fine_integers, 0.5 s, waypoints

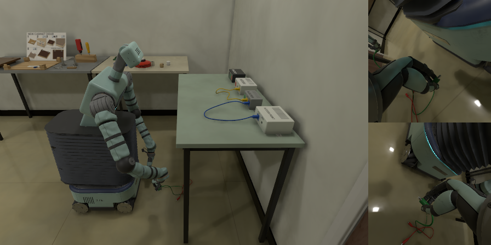R 419 -192 260, 28 8 -96, -76 63 -17, 8, tips 12 29 104, 20 49 105, 5 49 106. L 316 97 163, 6 10 -99, 7 99 10, 7, tips 13 -27 105, 20 -47 105, 5 -46 105. Base. Camera 572 -1195 1343, 1 87 -50, 100 -1 0
41927,-19192,26003,-12421,25696,-720,756,1164,2894,10429,1970,4935,10546,537,4883,10566,31641,9722,16285,1113,30762,1568,745,1278,-2660,10502,1964,-4746,10512,494,-4584,10482,0,0,0

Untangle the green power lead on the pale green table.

38439,-14078,22712,-9112,28002,-1460,0,1179,3977,10105,1933,4450,10384,493,4234,10293,31278,9742,16328,1142,30759,1637,1,1318,-3958,10099,1896,-4361,10381,516,-3888,10207,83,49,-1
